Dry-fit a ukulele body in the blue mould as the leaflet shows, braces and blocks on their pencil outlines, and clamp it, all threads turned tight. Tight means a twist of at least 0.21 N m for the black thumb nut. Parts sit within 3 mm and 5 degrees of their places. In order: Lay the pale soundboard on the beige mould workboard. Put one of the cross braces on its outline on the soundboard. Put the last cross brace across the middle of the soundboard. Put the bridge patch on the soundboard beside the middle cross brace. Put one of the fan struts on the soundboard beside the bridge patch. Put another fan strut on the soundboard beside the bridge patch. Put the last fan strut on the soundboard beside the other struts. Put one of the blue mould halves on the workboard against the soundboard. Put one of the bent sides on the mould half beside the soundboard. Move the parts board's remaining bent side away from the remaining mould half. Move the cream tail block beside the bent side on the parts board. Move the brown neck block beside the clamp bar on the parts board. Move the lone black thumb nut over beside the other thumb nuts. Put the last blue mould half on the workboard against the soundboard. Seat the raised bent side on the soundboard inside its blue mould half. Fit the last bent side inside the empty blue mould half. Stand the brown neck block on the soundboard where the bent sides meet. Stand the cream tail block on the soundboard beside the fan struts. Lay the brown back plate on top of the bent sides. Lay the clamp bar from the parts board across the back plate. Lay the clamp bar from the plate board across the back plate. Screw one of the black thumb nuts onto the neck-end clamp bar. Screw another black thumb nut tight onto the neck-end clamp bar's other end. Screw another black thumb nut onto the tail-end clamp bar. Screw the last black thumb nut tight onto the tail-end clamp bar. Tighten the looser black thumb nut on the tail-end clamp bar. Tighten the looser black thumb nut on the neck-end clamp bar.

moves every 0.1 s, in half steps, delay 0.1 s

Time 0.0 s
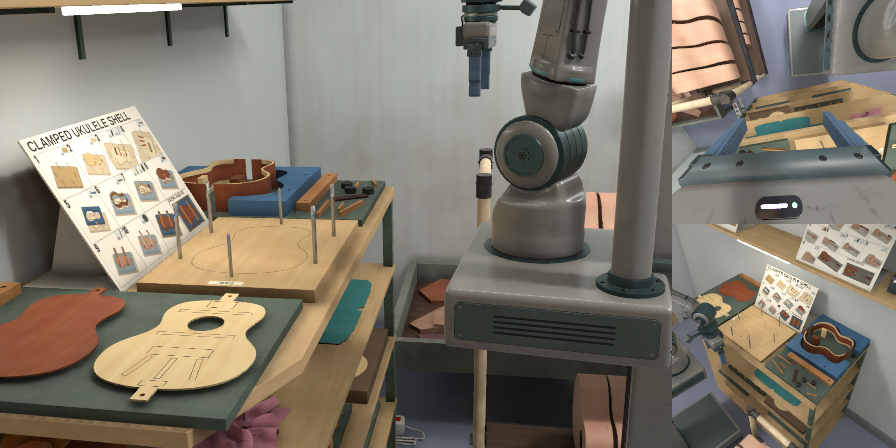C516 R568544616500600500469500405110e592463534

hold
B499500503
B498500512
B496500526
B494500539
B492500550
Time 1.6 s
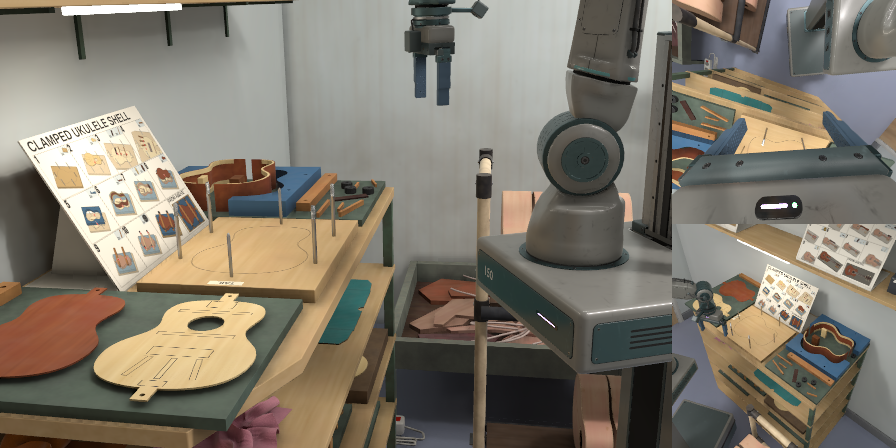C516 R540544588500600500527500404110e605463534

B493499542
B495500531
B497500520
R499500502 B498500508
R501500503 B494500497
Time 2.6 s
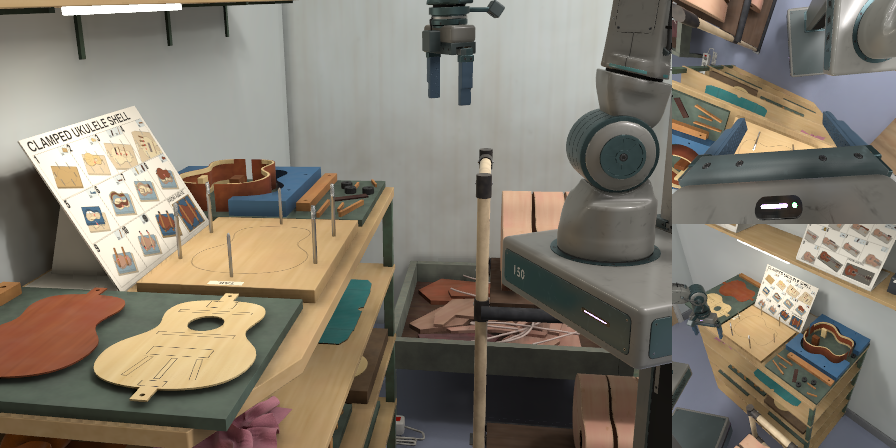C516 R552544591500600500531500405110e617463538

B441502457
B437503454
B434503453
B434503453
B435503454
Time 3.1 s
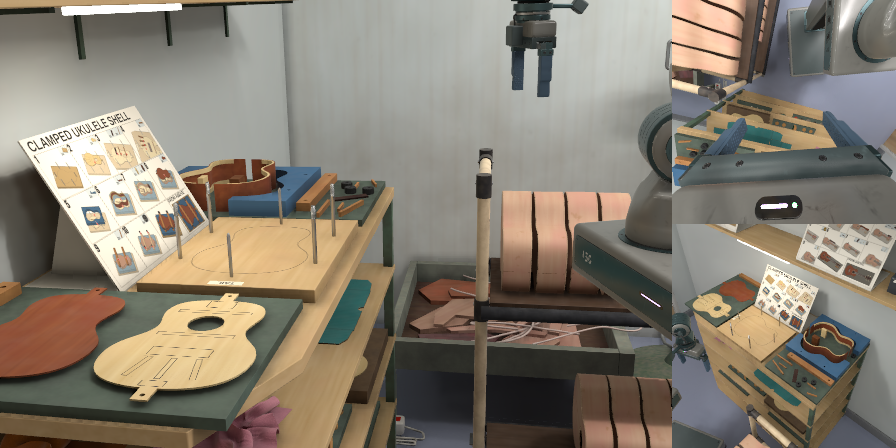C516 R599544610500600500513500401110e656463547

B439503456
B444502461
B450502467
B458502471
B468501477
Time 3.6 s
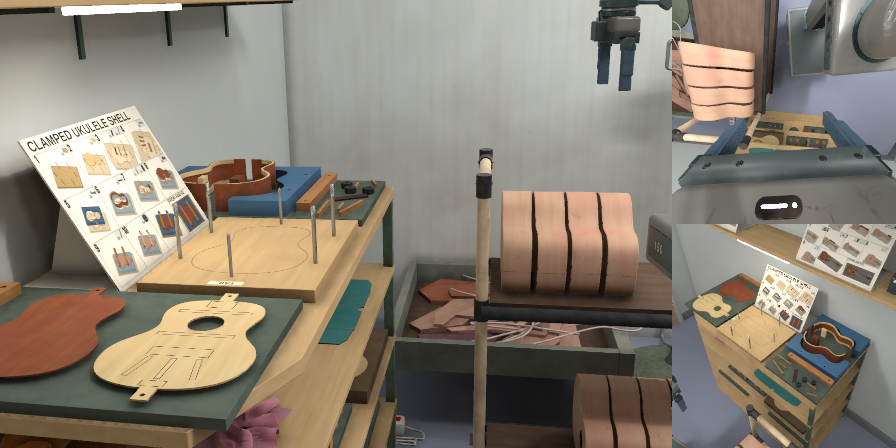C516 R639544620500600500498500400110e686463548

B478501487
B489501494
B498501493
B502501482
B502500463
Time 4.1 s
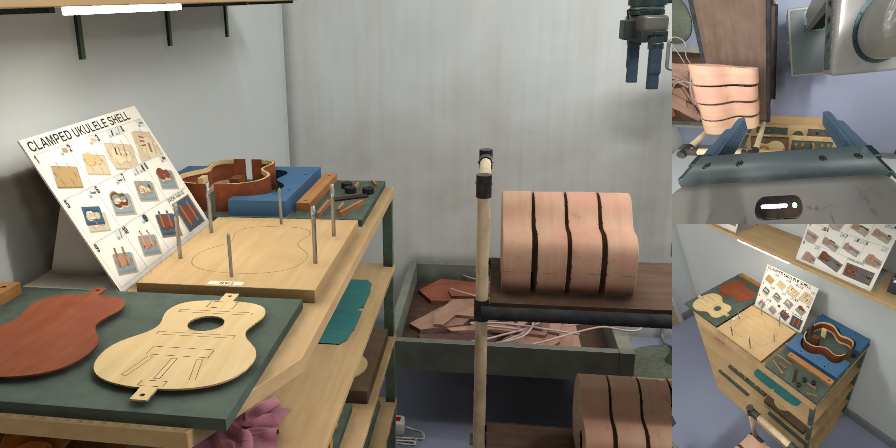C516 R647544621500600500494500400110e691463548

B503500446
B503500438
B503500436
B503500441
B503500452
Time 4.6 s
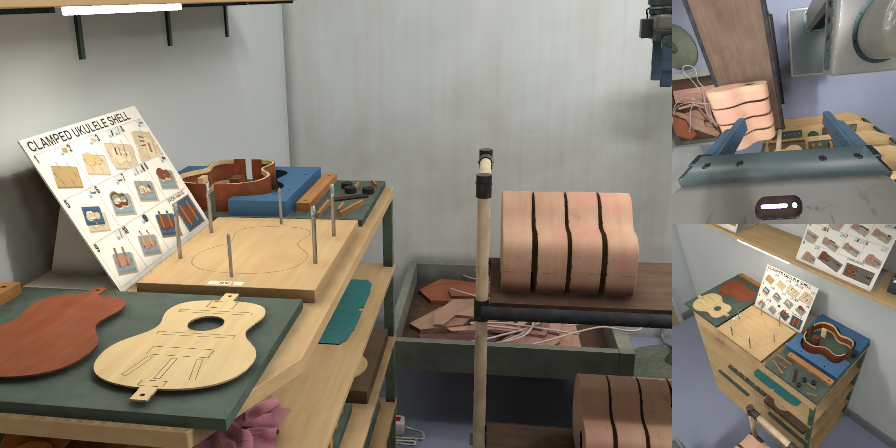C516 R663544629500600500472500404110e690463548

R500500500 B502500468
B501500486
R500500500
hold
hold
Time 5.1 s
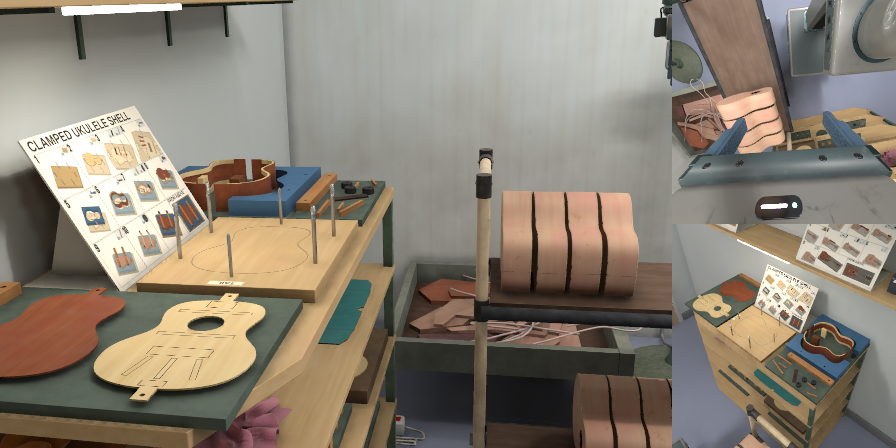C516 R667544631500600500466500406110e689463549

hold
hold
hold
B502500500
B508500501
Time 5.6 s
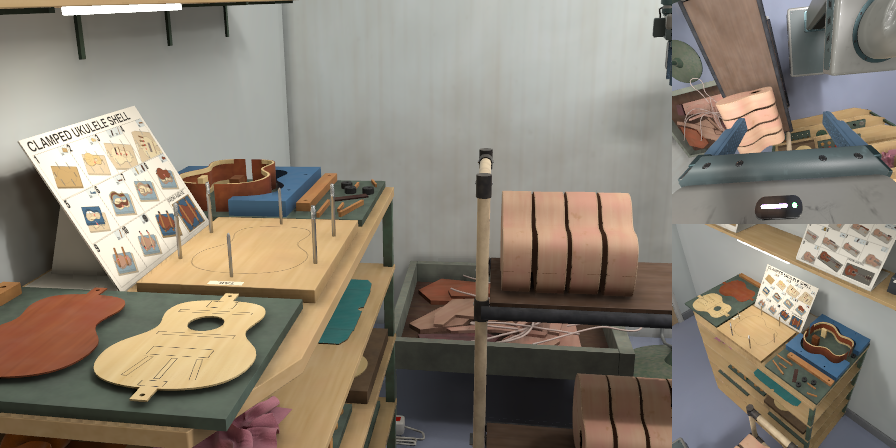C516 R667544631500600500467500406110e689463549

B517500503
B526500505
B535500506
B544500507
B551500509
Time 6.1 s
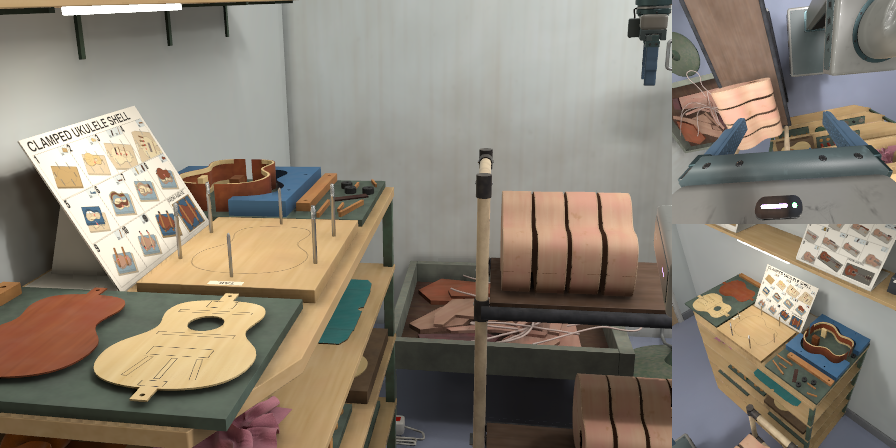C516 R651544636500600500469500405110e674463554

B556500511
B561501513
B565501514
B568501513
B568501513
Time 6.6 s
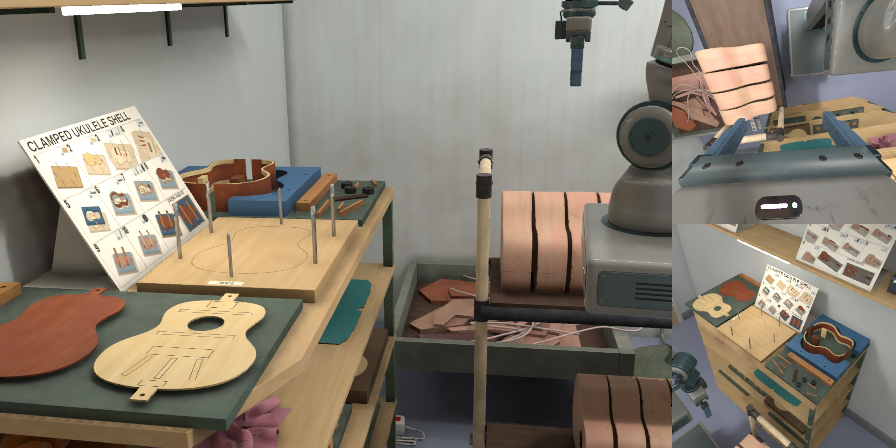C516 R614544645500600500473500404110e642463564

B568501514
B566501513
B563501512
B559501512
B553500510
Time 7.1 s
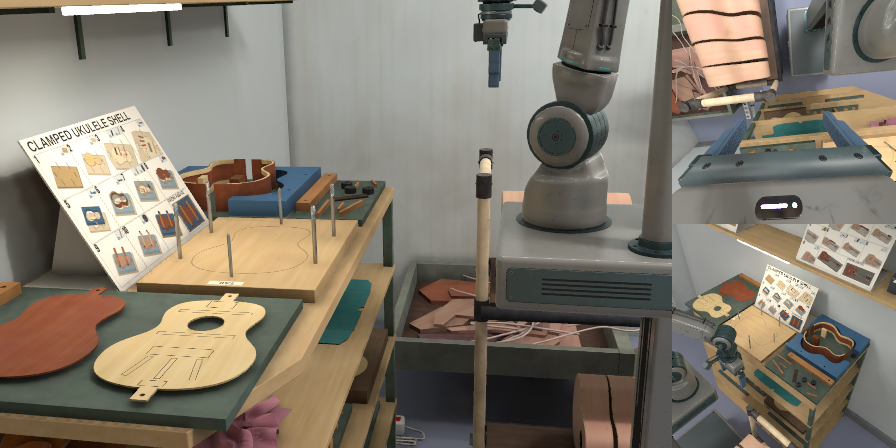C516 R575544652500600500478500402110e607463573

B547500508
B539500508
B531500508
B522500505
B512500503
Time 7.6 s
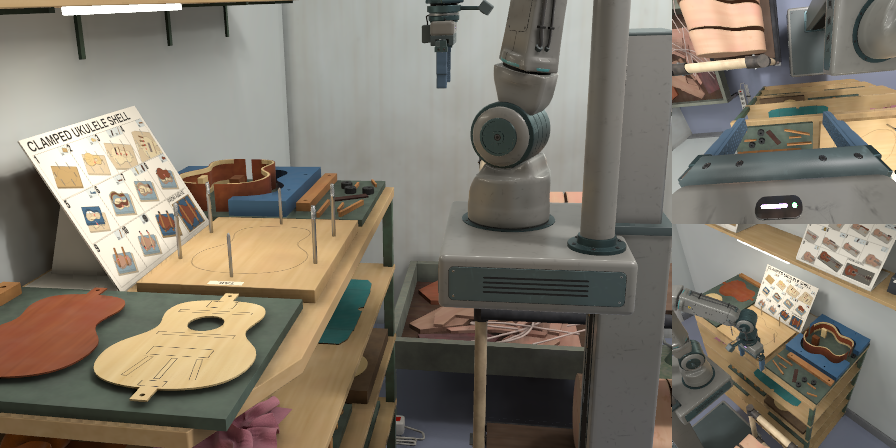C516 R554544655500600500481500402110e588463577

hold
hold
hold
hold
R488504484500506500500
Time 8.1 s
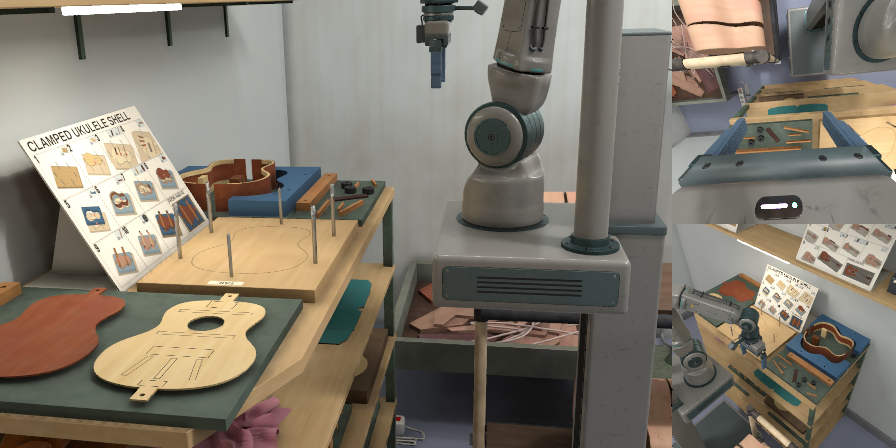C516 R553544655500600500481500402110e587463577

R476506465500512500500
R460510445500518500500
R448514430500524500460
R441516422500528500460
R439516418500528500460
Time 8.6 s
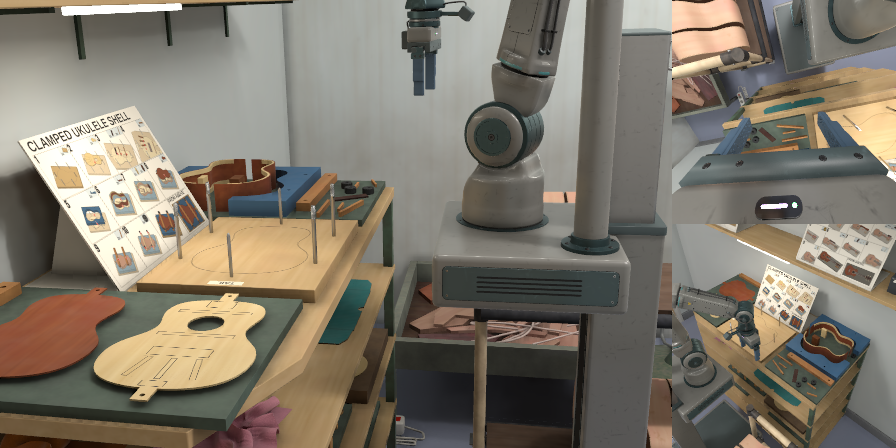C516 R541547640500600501463501407070e592464572

R440518417499528502468
R440518417497528501500
R439516418497528501500
R437516417499528502500
R438518416499528502500
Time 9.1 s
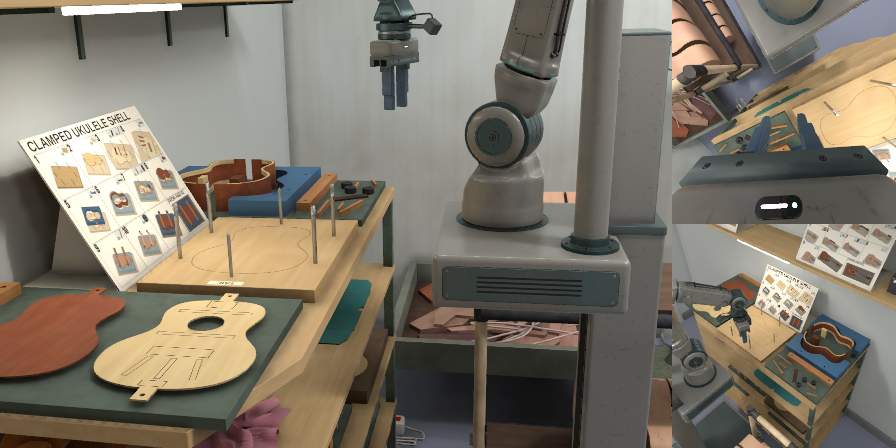C516 R524552618500600501439501420038e592464570

R440518417500528500500
R439520418498528499500
R436522419497528501500
R439524418499528502500
R439528418499528502500
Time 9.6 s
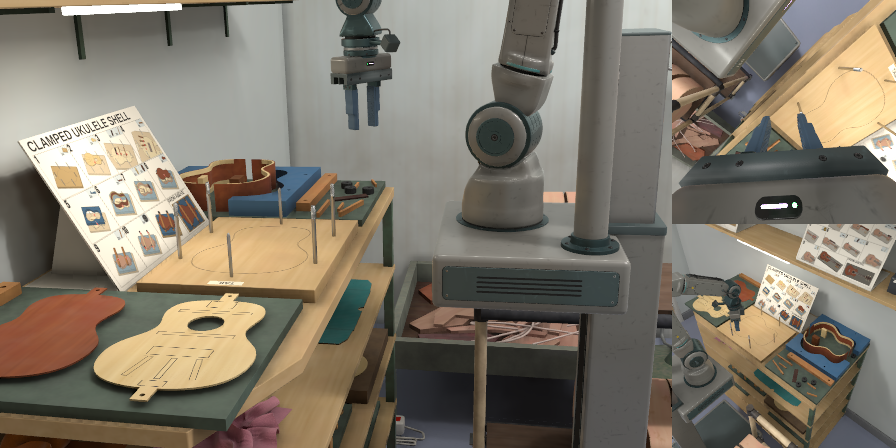C516 R507557595501600501420501439038e584463572

R438530420499528502500
R439534421499528502500
R441538422499526502500
R441542422497526501500
R440544424497526501500
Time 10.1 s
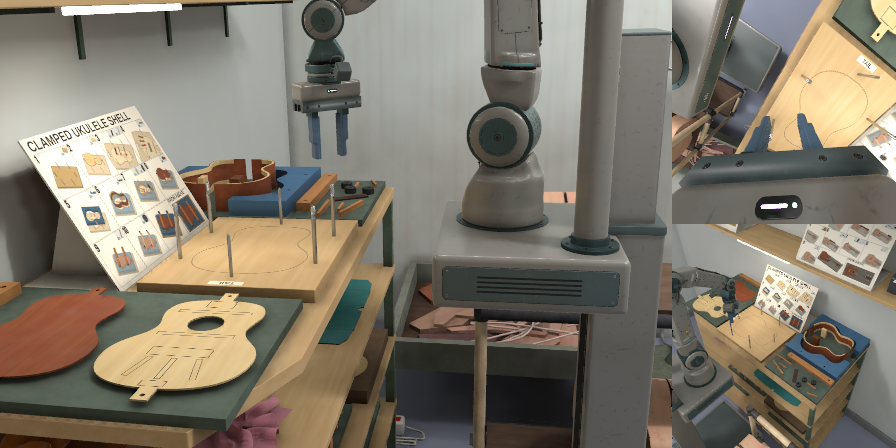C516 R491567574501600501407501462038e565462579

R440544424499526502500
R443544423499526502500
R443546423499526502500
R442546425499526502500
R442544425499526502500
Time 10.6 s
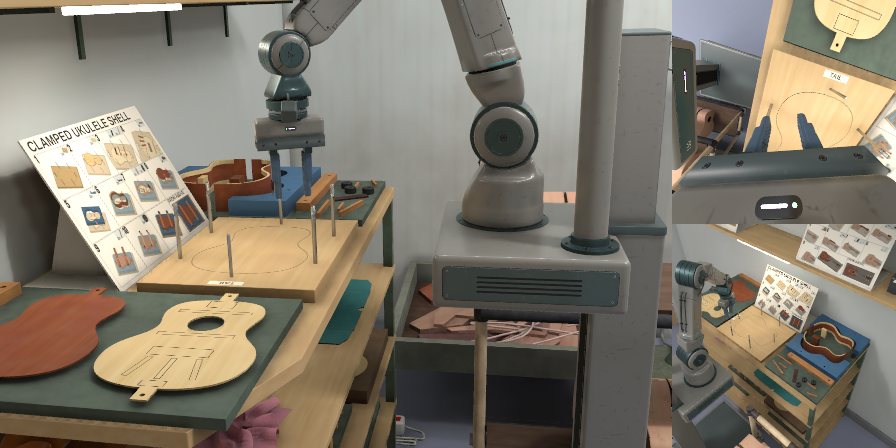C516 R475580553501600500401501486038e539467581

R442544425499526502500
R442546425499526502500
R442546425499526502500
R445546427500526500500
R453552438500522500500
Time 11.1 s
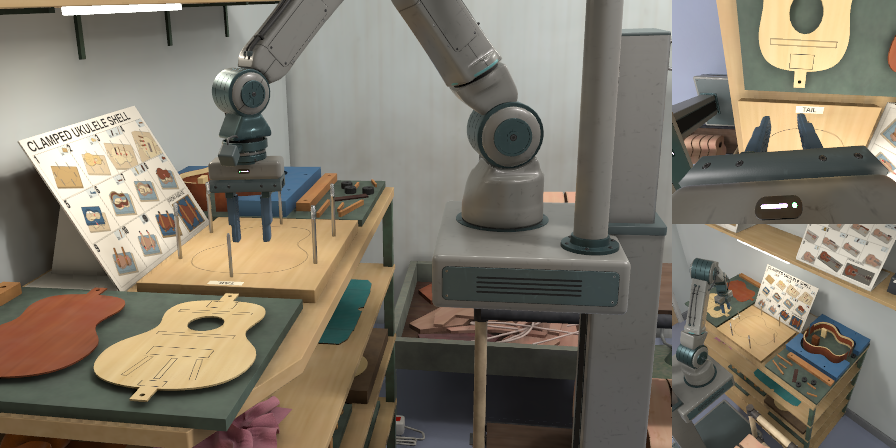C516 R460592533501600500401501511038e517479571

R462556450499518502500
R476548470499510502500e462536478
R490536490499504502500e474524492
R498520499
hold
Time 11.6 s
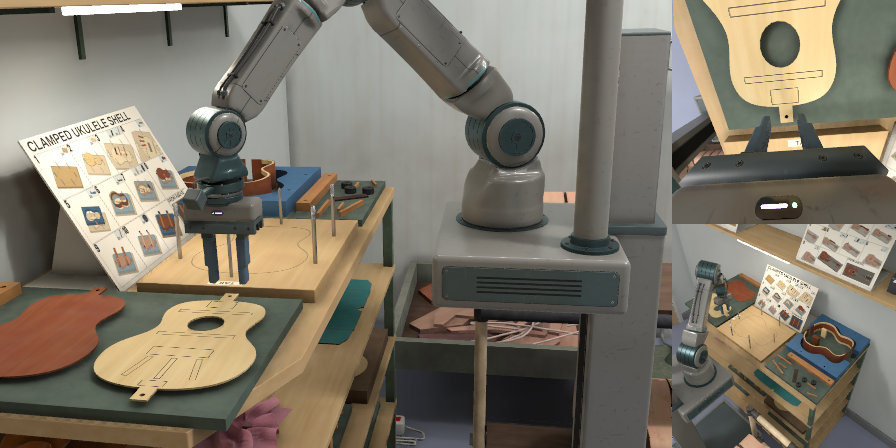C516 R454603526500600500402500520038e508488566

R500500500
hold
hold
hold
R498516503
R495530504
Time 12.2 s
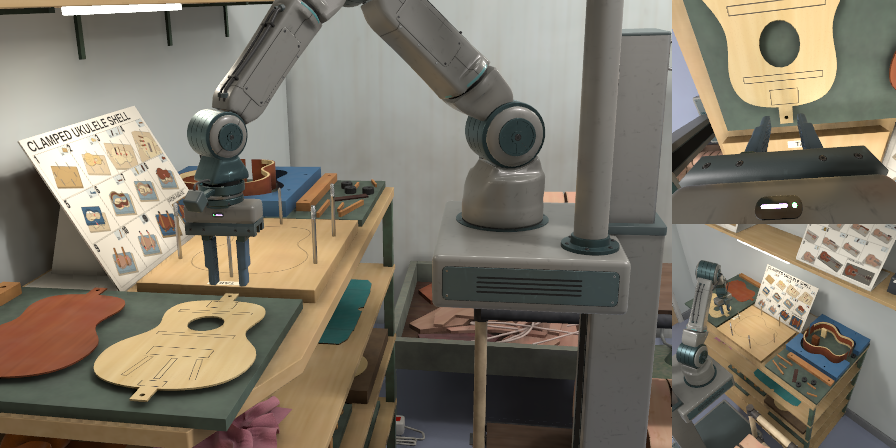C516 R454604526500600500402500520038e507488566

R496532502
R497524501
R500514500
hold
hold
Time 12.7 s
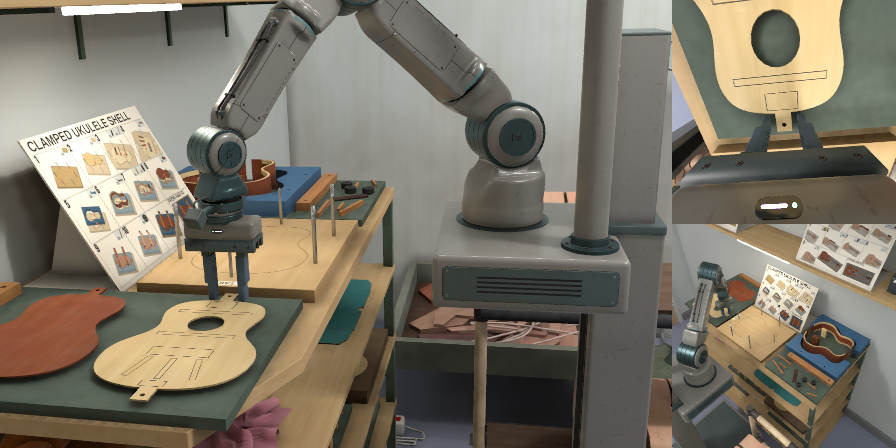C516 R453610526500600500402500520038e505491564

hold
hold
R501500503502500501462
hold
hold
hold
